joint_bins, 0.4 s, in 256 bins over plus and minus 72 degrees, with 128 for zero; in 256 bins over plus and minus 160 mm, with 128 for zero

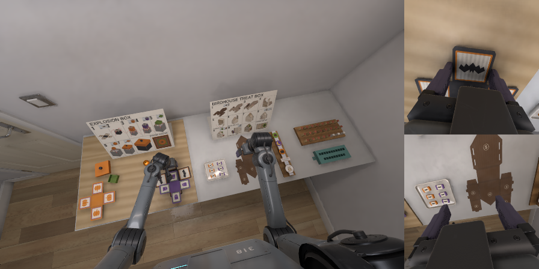R joints -12 -1 7 111 2 -99 -10, 358 -294 202, 0 0 -100, 0 -100 0, 94. L joints 5 5 -17 66 -18 -68 34, 406 162 23, 1 -2 -100, 2 -100 2, 76. Torso joints 762. Base. Camera 215 -12 989, 35 -7 -93, -20 -98 0

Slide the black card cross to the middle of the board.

128 128 128 128 128 128 128 255 131 128 122 125 125 129 123 193 128 128 128 128
